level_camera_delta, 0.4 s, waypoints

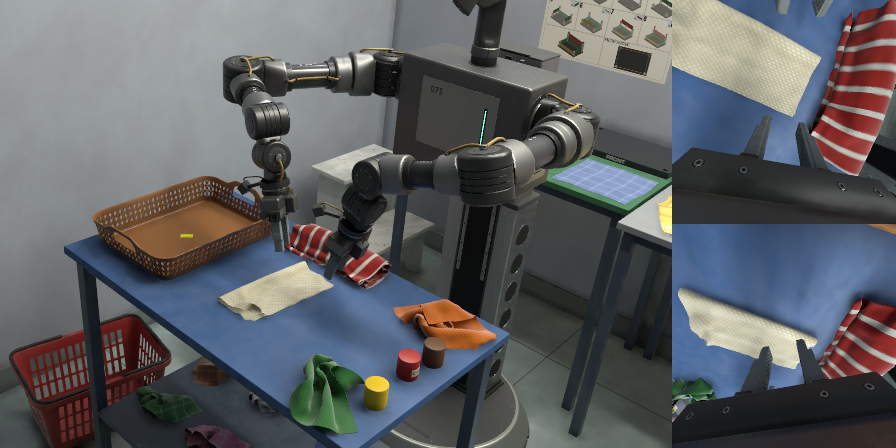R -66 866 1534, 17 96 -20, 24 16 96, 35. L 57 884 1462, -23 94 24, 58 -7 81, 35. Base. Camera 947, 3 47 88, 100 -7 0

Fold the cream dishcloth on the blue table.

R526509522511562483500 L488506508491523502500 B500500500
